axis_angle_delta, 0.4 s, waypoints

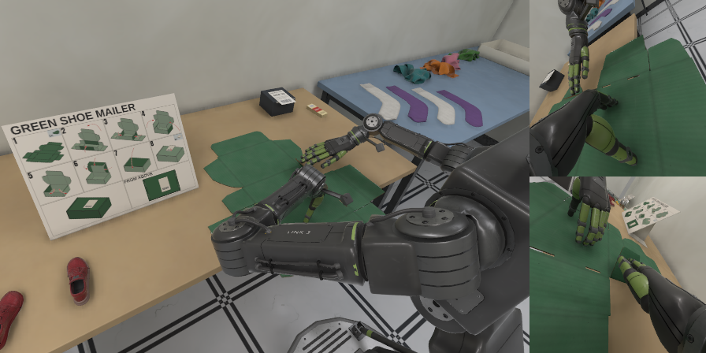R 537 -188 793, 6 17 -98, 32 93 18, 30, tips 55 104 74, 27 144 97, 5 155 100, -17 145 98, -39 123 85. L 411 -6 797, 1 0 -100, -46 89 0, 96, tips 16 12 123, 21 -102 125, 4 -107 125, -13 -107 122, -28 -104 102. Base. Camera -10 579 1516, 57 -49 -66, -57 -81 12

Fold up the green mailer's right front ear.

right position: -3.9 -8.6 2.2; rotation: -0.03 0.16 0.99 1.9; gripper: 3.0; thumb: 0.0 0.0 0.0; index: 0.0 0.0 0.0; middle: 0.0 -0.1 0.2; ring: -0.1 0.0 0.0; little: -0.1 0.0 0.0
left position: -0.1 0.1 -0.6; rotation: 0.81 0.57 0.10 1.6; thumb: 0.0 0.0 0.0; index: 0.0 -0.4 -0.1; middle: 0.0 -0.2 0.1
